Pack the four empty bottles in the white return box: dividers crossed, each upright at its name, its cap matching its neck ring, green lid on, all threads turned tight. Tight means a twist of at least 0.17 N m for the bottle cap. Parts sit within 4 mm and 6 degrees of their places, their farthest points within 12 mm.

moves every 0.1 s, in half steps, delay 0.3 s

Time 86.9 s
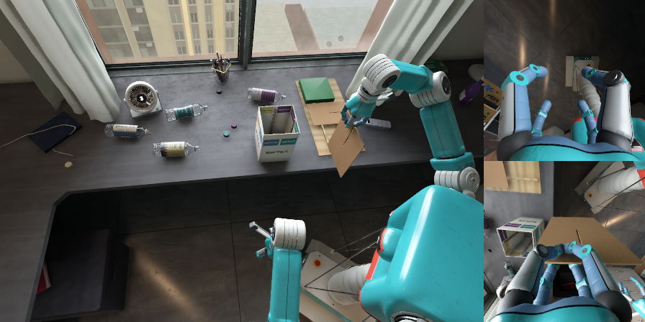C560 R593674386500600500446500416001t500494622i507500623m500508623r492500623e653655406 L533713291500600500478500598070t500542623i542500623m500458623r459500623e534683222

Ri467496468r531496475 B503544484
Ri467496468r531496475 L504496500 B507544482
Ri467496468r531496475 B515543480
Ri467496468r531496475 B524543473
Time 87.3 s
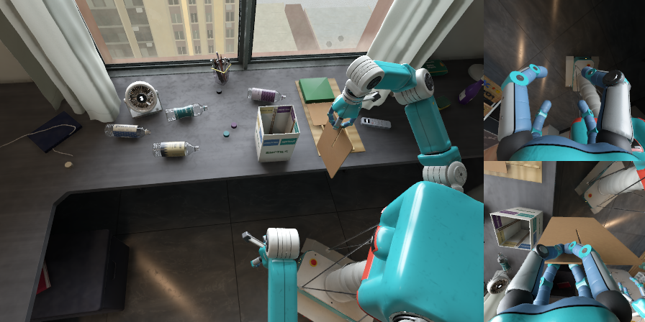C560 R584674385500600500450501413001t500494622i507500623m500508623r492500623e644655409 L529713287500600500473500596070t500542623i542500623m500458623r459500623e535683218

R498500503498500499500i467496468r531496475 B532542467
Ri467496468r531496475 L499498502 B540541460
Ri467496468r531496475 B547539456
Ri467496468r531496475 B553537453
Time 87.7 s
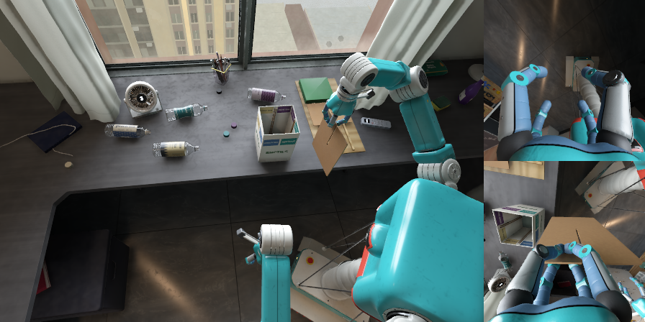C560 R579674388500600501451500413001t500494622i507500623m500508623r492500623e638655412 L524713290500600500473500596070t500542623i542500623m500458623r459500623e529683221

Rt500523483i467496468r531495475 B559535450
Ri467496468m499472480r531495475 B564532449
Ri467496467r531495475 L501498503 B567530448
Ri467496467r531495475 B568527448
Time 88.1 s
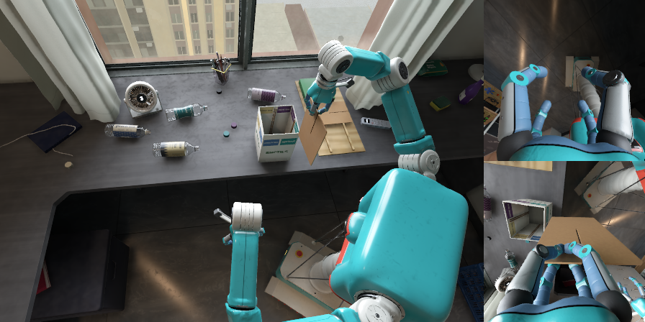C560 R565674400500600500447500415001t500494622i507500623m500508623r492500623e625655422 L507713304500600500476500597070t500542623i542500623m500458623r459500623e509683236

R504496500i467496467m499472479r531495475 B569525448
Ri467496467m499472479r531495475 B569522449
Ri467496467m499472479r531495475 B567520449
Ri467496467m499472479r531495475 B564518450
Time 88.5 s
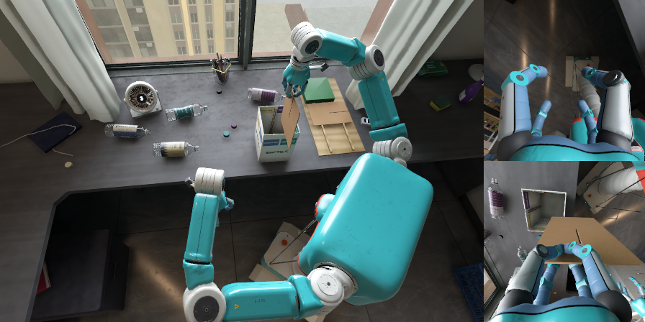C560 R548674420500600500441500419001t500494623i506500623m500508623r492500623e610655437 L483713328500600500483500599070t500542623i542500623m500458623r459500623e480683260

Ri467496467m499472479r531495475 B560516452
Ri467496467m499472479r531495475 B555514455
Ri467496467m499472479r531495475 B548512457
Ri467496467m499472479r531495475 B541511459
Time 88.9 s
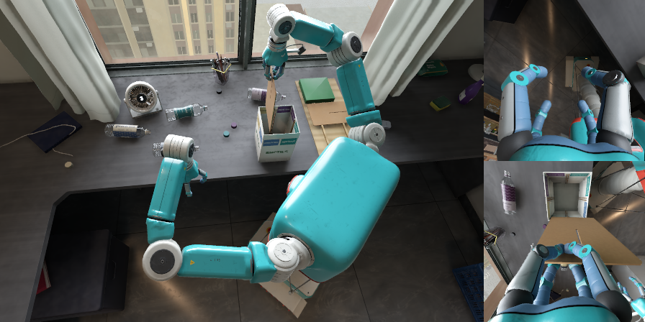C560 R532674440500600500436500423001t500494623i506500623m500508623r492500623e595655453 L461713353500600500490500599070t500542623i542500623m500458623r459500623e454683285

Ri467496467m499472479r531495475 B533510461
Ri467496467m499472479r531495475 B525509464
Ri467496467m499472479r531495475 B516509468
Ri467496467m499472479r531495475
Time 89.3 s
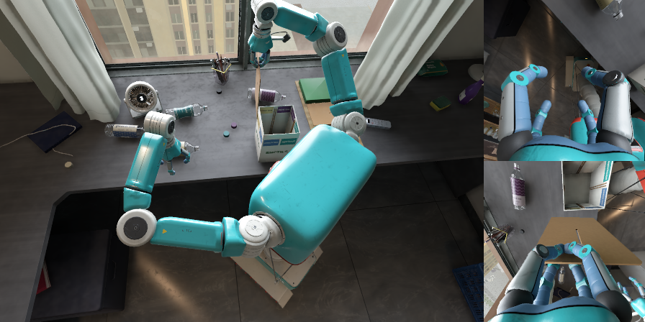C560 R522674455500600500433500426001t500494623i506500623m500508623r492500623e585655465 L446713372500600500495500600070t500542623i542500623m500458623r459500623e436683304

Ri467496467m499472479r531495475
R502496497i467496467m499472479r531495475 L503496495
Ri467496467m499472479r531495475
Ri467496467m499472479r531495475
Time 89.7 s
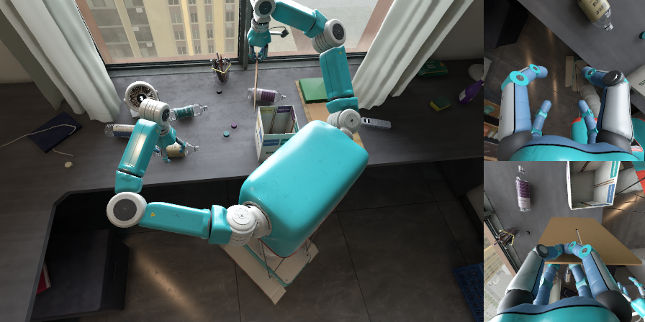C560 R523674462500600500428500430001t500494623i506500623m500508623r492500623e587655468 L443713383500600500501500600070t500542623i542500623m500458623r459500623e428683316

Ri467496467m499472479r531495475
Ri467496467m499472479r531495475
Ri467496468m499472480r531495476
Ri467496468m499472480r531495476
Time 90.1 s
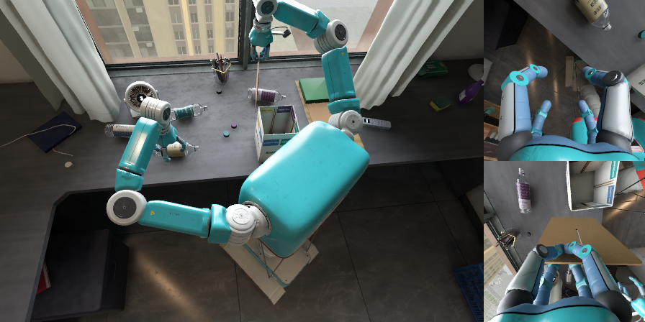C560 R523674462500600500428500431001t500494623i506500623m500508623r492500623e587655468 L443713383500600500501500600070t500542623i542500623m500458623r459500623e428683316

Ri467496467m499472479r531495475
R504494497i467496468m499472480r531495475 B500500500
R508484493i467496468m499472480r531495475e508486493
R520472484500498500500i467496468m499472480r531495475e519476487
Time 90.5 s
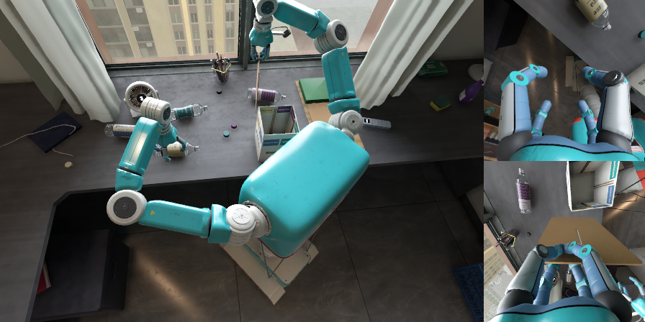C560 R523674462500600500428500431001t500494623i506500623m500508623r492500623e587655468 L443713383500600500501500600070t500542623i542500623m500458623r459500623e428683316

R541462472501494503500i467496468m499472480r531495475e537470487
R561468461501492503500i467496468m499472480r531495475e559472489
R579494450501490503500i467496468m499472480r531495475e582478493
R581522445500490500500i467496468m499472480r531495475e587494501
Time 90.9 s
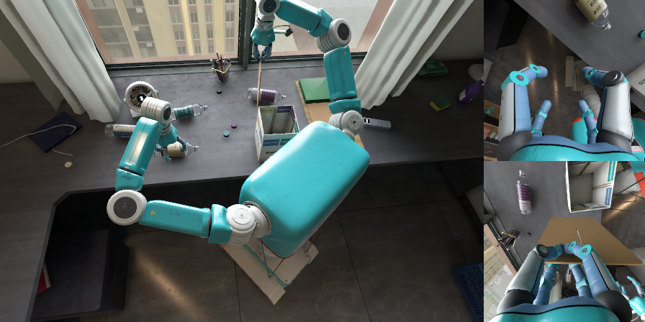C560 R526671460500600500428500430001t500494623i506500623m500508623r492500623e589652466 L443713383500600500501500600070t500542623i542500623m500458623r459500623e428683316

R573542452500490500500i467496468m499472480r531495475
R556550462499492502500i467496468m499472480r531495475
R536542477i467496468m499472480r531495475
R520524486500498500500i467496468m499472480r531495475
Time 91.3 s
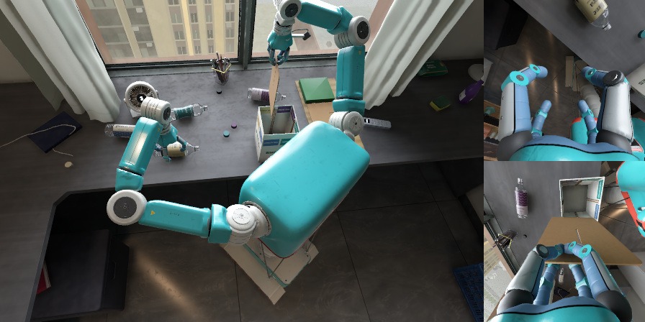C560 R540671450499600501433499426001t500494623i506500623m500508623r492500623e605648465 L443713383500600500501500600070t500542623i542500623m500458623r459500623e428683316

R508510493i467496468m499472480r531495475
Ri467496468m499472480r531495475
Ri467496468m499472480r531495475
Ri467496468m499472480r531495475
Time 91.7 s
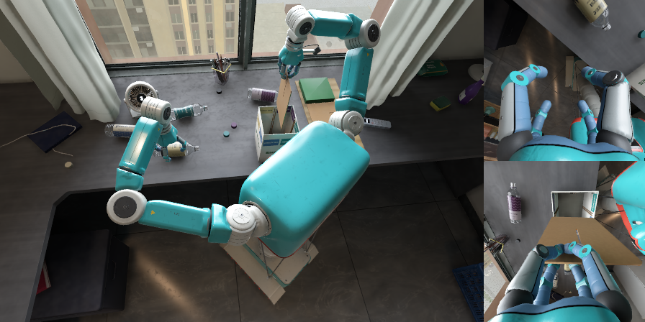C560 R549680445498600501436499423001t500494623i506500623m500508623r492500623e614652467 L443713383500600500501500600070t500542623i542500623m500458623r459500623e428683316

Ri467496468m499473480r531495475
R501496498i467496468m499473480r531495475
R501496498i467496468m499473480r531495475
Ri467496468m499473480r531495475
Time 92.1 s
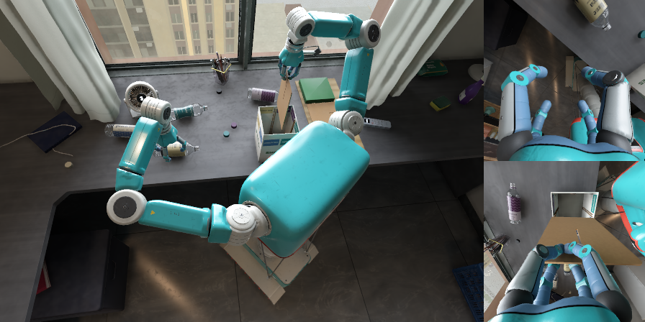C560 R549680445498600501436499423001t500494623i506500623m500508623r492500623e614652467 L443713383500600500501500600070t500542623i542500623m500458623r459500623e428683316

R501496498i467496468m499473480r531495475
Ri467496468m499473480r531495475
Ri467496468m499473480r531495475
Ri467496468m499473480r531495475
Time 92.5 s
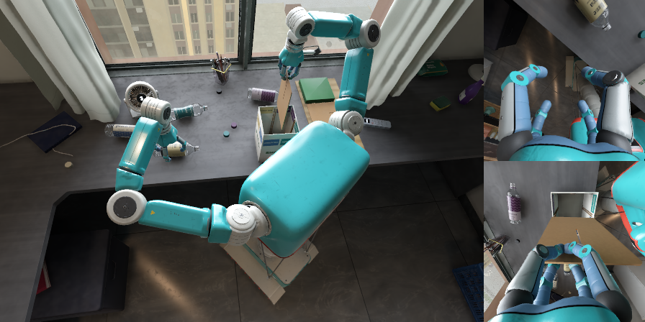C560 R549680445498600501436499423001t500494623i506500623m500508623r492500623e614652467 L443713383500600500501500600070t500542623i542500623m500458623r459500623e428683316

R500500500498498499500i467496468m499473480r531495475
R501502503496498500500i467496468m499473480r531495475
R499506506493496501500i467496468m499473480r531495475
R500508509491496500500i467496468m499473480r531495475
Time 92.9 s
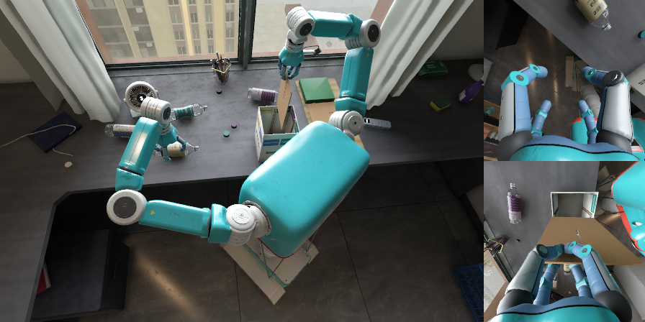C560 R549680445498600501436499423001t500494623i506500623m500508623r492500623e614652467 L443713383500600500501500600070t500542623i542500623m500458623r459500623e428683316

R500510509491496500500i467496468m499473480r531495475
R499512506491498500500i467496468m499473480r531495475
R501512503i467495468m499473480r531495475
R502512501i467495468m499473480r531495475
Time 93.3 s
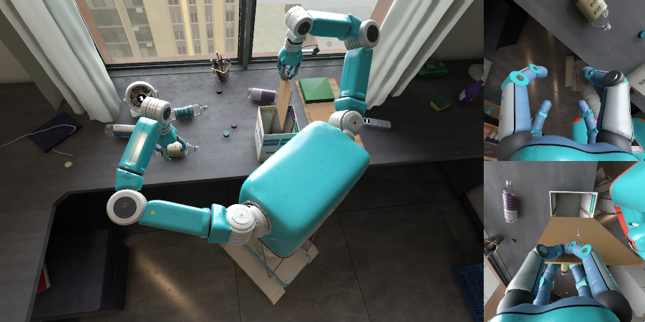C560 R549682446498600496438496421001t500494623i506500623m500508623r492500623e614653468 L443713383500600500501500600070t500542623i542500623m500458623r459500623e428683316

R500508504i467495468m499473480r531495475
R500504509i467495468m499473480r531495475
R502500505503500499500i467495468m499473480r531495475
R502500497507500499500i467495468m499473480r531495475
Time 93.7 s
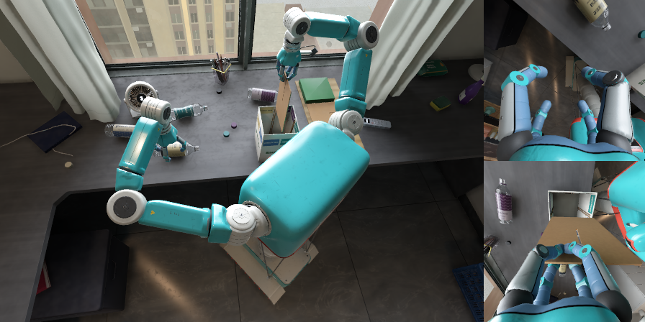C560 R548685447499600492439492421001t500494623i506500623m500508623r492500623e615655469 L443713383500600500501500600070t500542623i542500623m500458623r459500623e428683316

R503500486509500500500i467495468m499473480r531495475
R503500483508500502500i467495468m499473480r531495475
R503498483508500502500i467495468m499473480r531495475
R503498486508498502500i467495468m499473480r531495475
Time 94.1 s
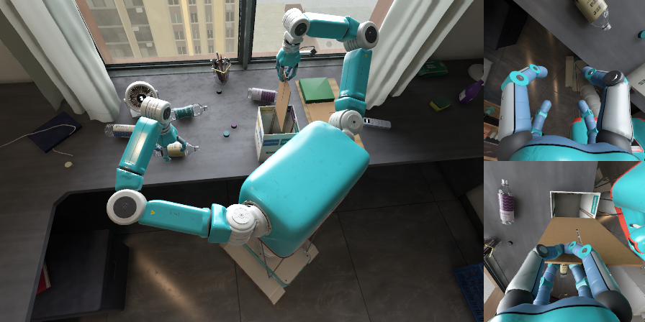C560 R548686448499600494439495421001t500494623i506500623m500508623r492500623e615656469 L443713383500600500501500600070t500542623i542500623m500458623r459500623e428683316

R501498489i467495468m499473480r531495475
Ri467495468m499473480r531495475
Ri467495468m499473480r531495475
Ri467495468m499473480r531495475
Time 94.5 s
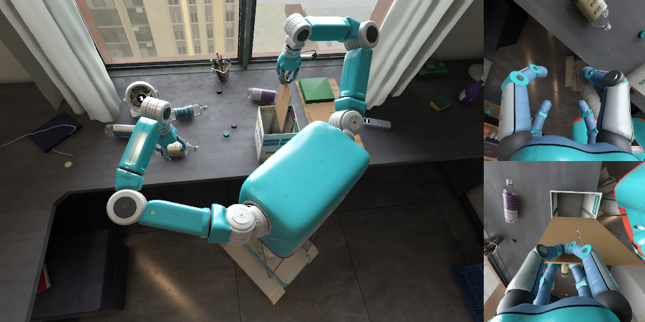C560 R549686445498600500439499420001t500494623i506500623m500508623r492500623e615654469 L443713383500600500501500600070t500542623i542500623m500458623r459500623e428683316

Ri467495468m499473480r531495475
R502498497503502499500i467495468m499473480r531494475
R501498494i467495468m499473480r531494475
R501502494503502499500i467495468m499473480r531494475e501492494
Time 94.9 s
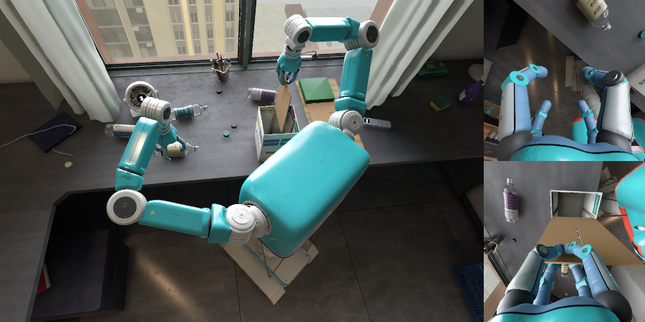C560 R548686445498600500440499420001t500494623i506500623m500508623r492500623e615654469 L443713383500600500501500600070t500542623i542500623m500458623r459500623e428683316

R502506497i467495468m499473480r531494475
R503506499i467495468m499473480r531494475
R501506498i467495468m499473480r531494475
R501508498i467495468m499473480r531494475
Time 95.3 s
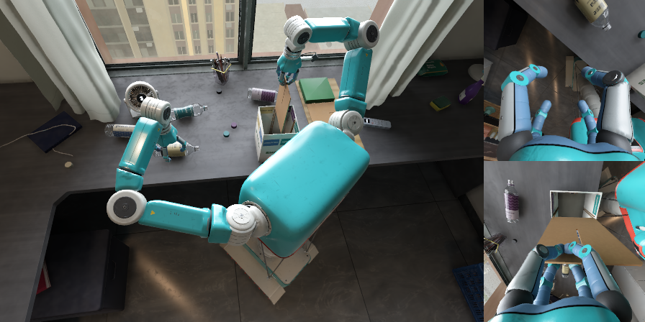C560 R548687444498600502439500421001t500494623i506500623m500508623r492500623e614653468 L443713383500600500501500600070t500542623i542500623m500458623r459500623e428683316

R501508498i467495468m499473480r531494475
R501506498i467495468m499473480r531494475
R501506498i467495468m499473480r531494475
R503506499i467495468m499473480r531494475
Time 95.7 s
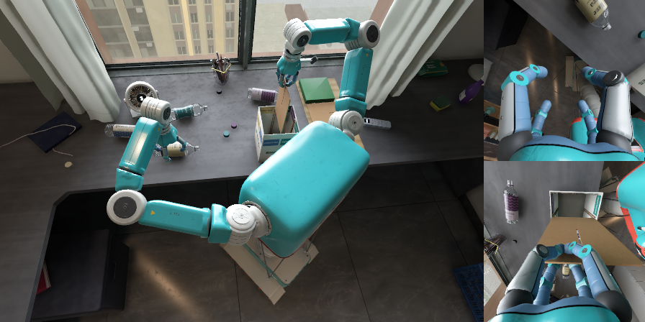C560 R548689444498600502438501421001t500494623i506500623m500508623r492500623e615654468 L443713383500600500501500600070t500542623i542500623m500458623r459500623e428683316

R503504499i467495468m499473480r531494475
Ri467495468m499473480r531494475
Ri467495468m499473480r531494475
Ri467495468m499473480r531494475
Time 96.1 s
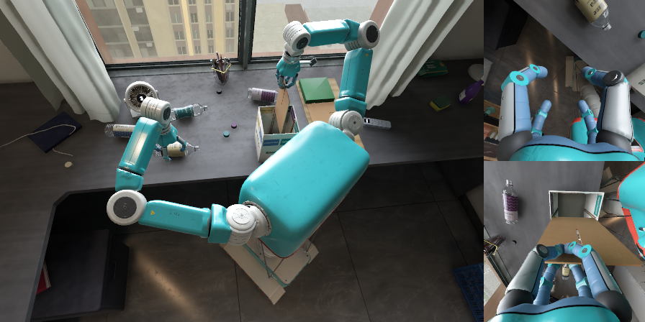C560 R548691444498600502438501421001t500494623i506500623m500508623r492500623e615654469 L443713383500600500501500600070t500542623i542500623m500458623r459500623e428683316

Ri467495468m499473480r531494475
R500498500i467495468m499473480r531494475
R500506500i467495468m499473480r531494475
R501516498i467495467m499473480r531494474
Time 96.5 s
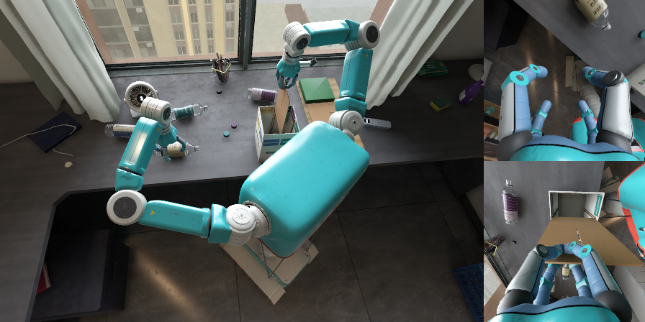C560 R549691444498600502438501421001t500494623i506500623m500508623r492500623e615654469 L443713383500600500501500600070t500542623i542500623m500458623r459500623e428683316

R501526498i467495467m499473480r531494474
R501538498501498503500i467495467m499473480r531494474
R501554498i467495467m499473480r531494474
R502570501i467495468m499473480r531494474
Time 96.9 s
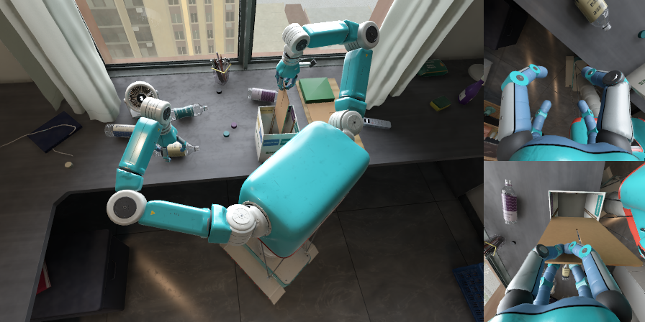C560 R548693444498600502438500421001t500494623i506500623m500508623r492500623e615655469 L443713383500600500501500600070t500542623i542500623m500458623r459500623e428683316

R502580501i467495468m499473481r531494475
R501582498i467495468m499473481r531494475e498522512
R501582498i467495468m499473481r531494475e496520511
R502582497500500500500i467495468m499473481r531494475
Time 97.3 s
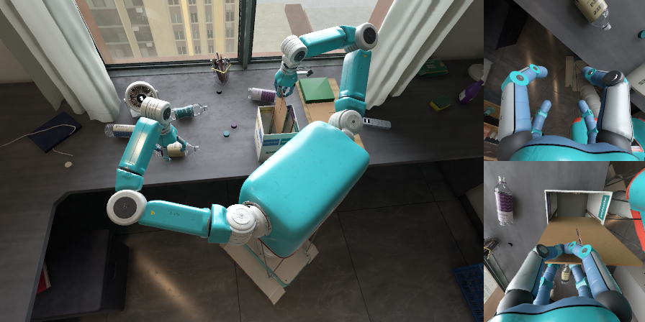C560 R548705444497600502439500421001t500494623i506500623m500508623r492500623e616659471 L443713383500600500501500600070t500542623i542500623m500458623r459500623e428683316

R501576498i467495468m499473481r531494475
R501568498i467495468m499473481r531494475
R501554498i467495468m499473481r531494475
R501540498i467495468m498473481r531494475
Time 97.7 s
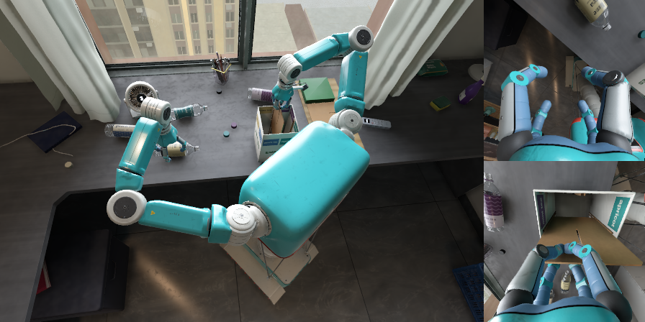C560 R548724444498600502439500421001t500494623i506500623m500508623r492500623e615664474 L443713383500600500501500600070t500542623i542500623m500458623r459500623e428683316

R501528498i467495468m498473481r531494475
R501522498i467495468m498473481r531494475
R501512498i467495468m498473481r531494475
Ri467495468m498473481r531494475
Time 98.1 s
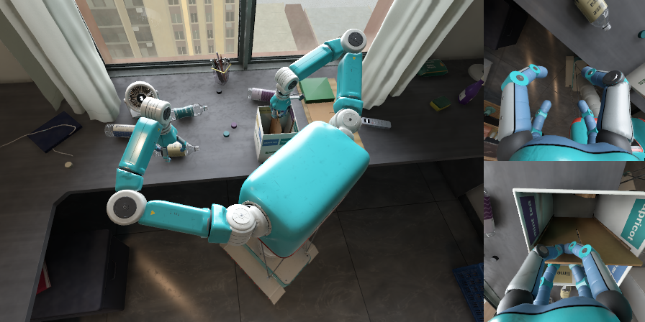C560 R548736444498600502439500421001t500494623i506500623m500508623r492500623e612670477 L443713383500600500501500600070t500542623i542500623m500458623r459500623e428683316

Ri467495468m498473481r531494475
Ri467495468m498473481r531494475
Ri467495468m498473481r531494475
R503500499i467495468m498473481r531494475
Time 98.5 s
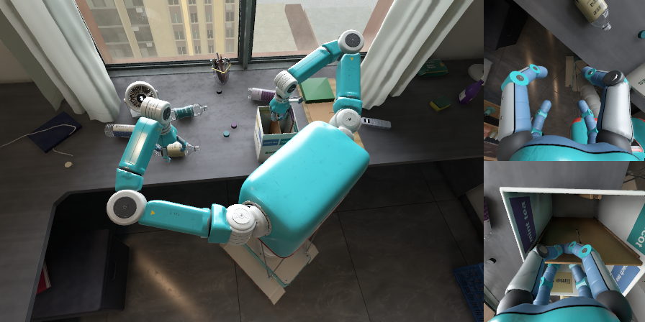C560 R548740444498600502439500421001t500494623i506500623m500508623r492500623e611671478 L443713383500600500501500600070t500542623i542500623m500458623r459500623e428683316

R503502499i467495468m498473481r531494475
R501504498i467495468m498473481r531494475
R501506498i467495468m498473481r531494475
R501508498i467495468m498473481r531494475
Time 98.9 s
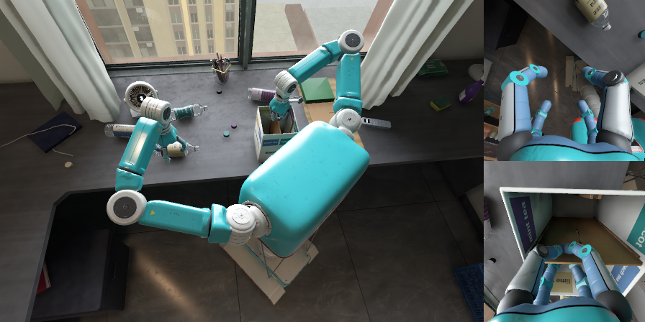C560 R548740444498600502439500421001t500494623i506500623m500508623r492500623e611671478 L443713383500600500501500600070t500542623i542500623m500458623r459500623e428683316

R501508498i467495468m498473481r531494475
R501510498i467495468m498473481r531494475
R501498498i467495468m498473481r531494475
Rt499522484i467495468m498473481r531494475
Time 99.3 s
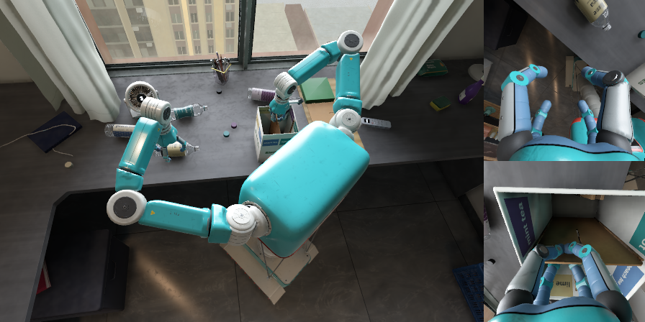C560 R548742444498600502439500421001t500494623i506500623m500508623r492500623e611672478 L443713383500600500501500600070t500542623i542500623m500458623r459500623e428683316

Ri467495468m498473481r531494475
R503498499i467495468m498473481r531494475
Ri467495468m498473481r531494475
Ri467495468m498473480r531494474
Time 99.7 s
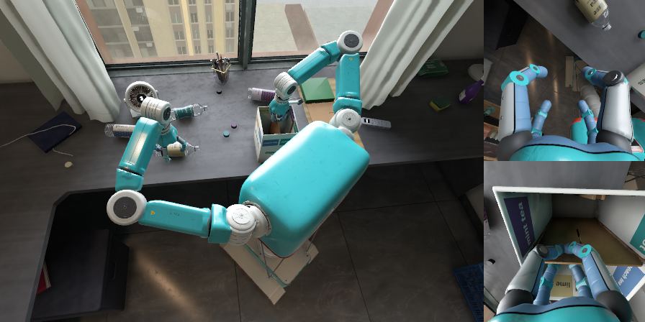C560 R548742444498600502439500421001t500494623i506500622m500508623r492500623e611672478 L443713383500600500501500600070t500542623i542500623m500458623r459500623e428683316

Rt500514491i477496483m499483490r521496487
Rt500503499i496499498m500497499r504499499
Rt500499500i501500500m500501500r499500500
Rt500498500i502500500m500502500r498500500
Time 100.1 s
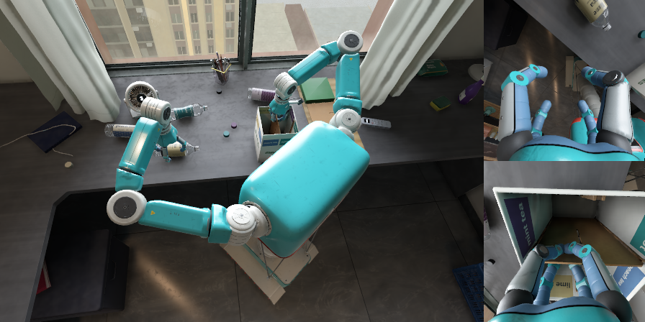C560 R548742444498600502439500421001t500494623i506500622m500508623r492500623e611672478 L443713383500600500501500600070t500542623i542500623m500458623r459500623e428683316

Rt500497499i503500499m500503499r497500499
Rt500494499i506500499m500506499r494500499
Rt500489499i511500499m500510499r490500499
Rt500490500i510500500m500509500
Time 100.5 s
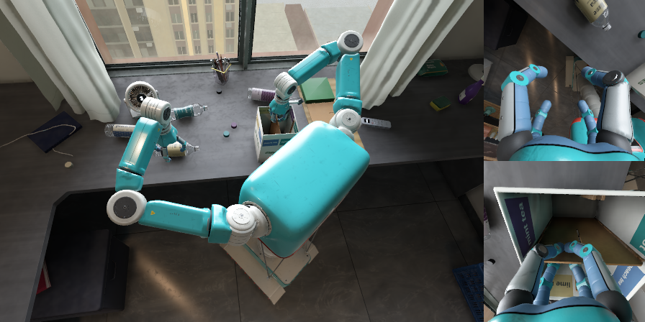C560 R548742444498600502439500421006t500491623i509500623m500510624r490500624e611672478 L443713383500600500501500600070t500542623i542500623m500458623r459500623e428683316

Rt500495501i506500501m500505501r495500501
Ri502500501r498500501
Rt500501500m500499500
Rt500501500
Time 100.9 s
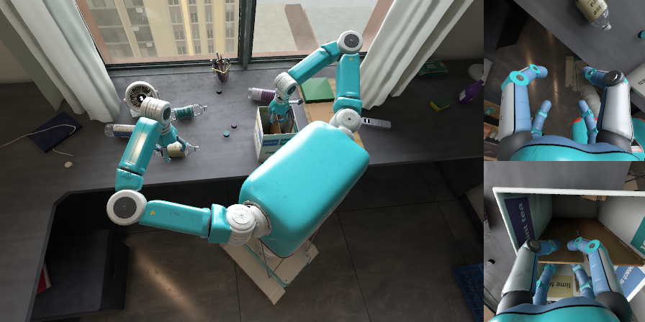C560 R548742444498600502439500421023t500482622i517500622m500518623r483500623e611673478 L443713383500600500501500600070t500542623i542500623m500458623r459500623e428683316

R500494500r501500500
R501488498
R501484498
R501480498
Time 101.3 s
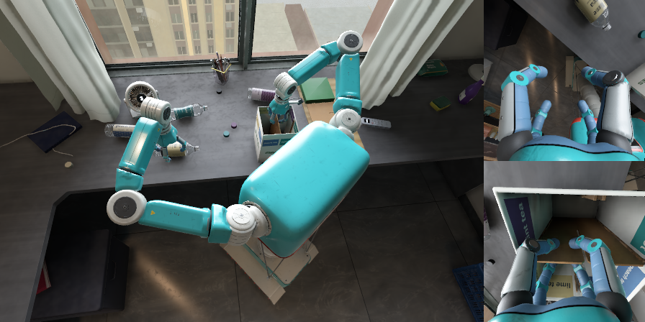C560 R548742444498600502439500421025t500481623i519500623m500519623r481500623e611673478 L443713383500600500501500600070t500542623i542500623m500458623r459500623e428683316

R501472498
R503460499
R503450499
R500444500
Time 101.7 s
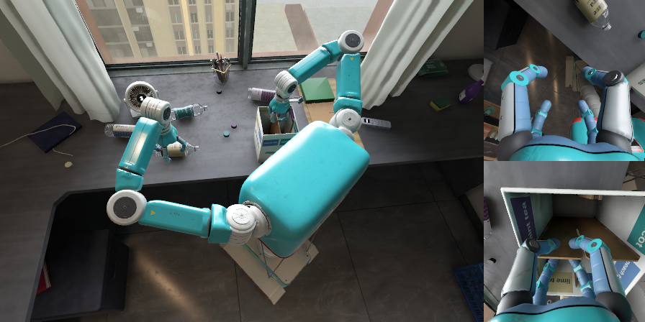C560 R548739444498600502439500421024t500481623i519500623m500519623r481500623e611671478 L443713383500600500501500600070t500542623i542500623m500458623r459500623e428683316

R500448500
R501462498
R501478498
hold
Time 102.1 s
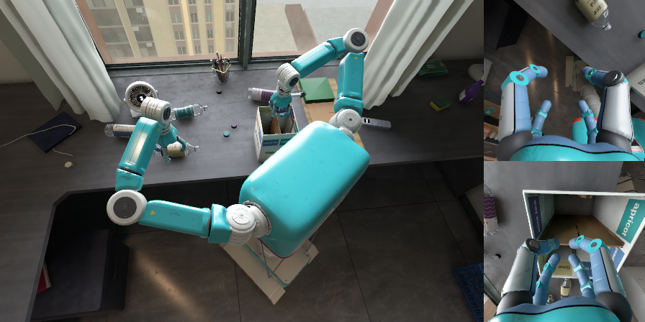C560 R548730444497600502439500421024t500481623i519500623m500519623r481500623e614668476 L443713383500600500501500600070t500542623i542500623m500458623r459500623e428683316

hold
hold
hold
R503496499
